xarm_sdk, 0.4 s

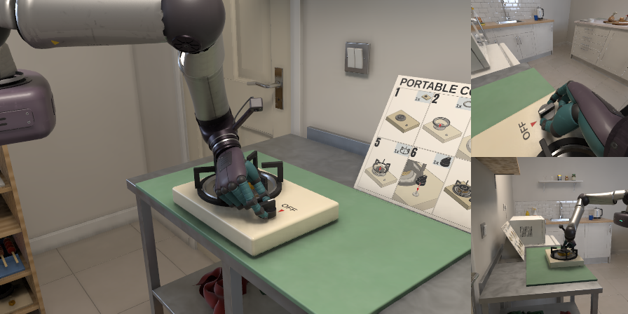R 493 -148 937, 43 -42 -80, -70 -72 1, 19, tips 15 23 124, 15 69 125, 7 45 63, -10 43 56, -22 42 51. Base. Camera 81 -839 1337, 43 84 -34, 88 -47 -5
arm.set_servo_cartesian([493.0, -147.6, 937.0, 179.4, -36.7, -43.7])
arm.set_gripper_position(165)
arm.move_thumb(14.9, 23.3, 123.9)
arm.move_index(14.9, 68.7, 125.0)
arm.move_middle(6.7, 45.0, 62.6)
arm.move_ring(-9.9, 42.7, 55.5)
arm.move_little(-21.9, 41.9, 51.0)
base.move(0.0, 0.0, 0.0)

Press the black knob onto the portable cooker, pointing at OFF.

arm.set_servo_cartesian([492.8, -147.9, 934.1, 179.4, -36.6, -43.7])
arm.set_gripper_position(29)
arm.move_thumb(16.2, 41.4, 119.1)
arm.move_index(17.2, 50.6, 120.0)
arm.move_middle(6.7, 45.0, 62.5)
arm.move_ring(-10.0, 42.9, 55.2)
arm.move_little(-21.5, 41.9, 51.0)
base.move(-0.2, 0.2, 0.0)
